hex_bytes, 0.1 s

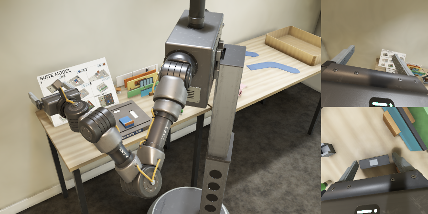R 53 1194 1725, -37 93 -7, -18 0 98, 98. L -373 616 913, -65 7 76, 76 6 65, 110. Base. Camera 2022, 0 60 80, 100 -1 0

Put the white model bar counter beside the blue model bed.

800800800800800800787800800800800800800000800800800
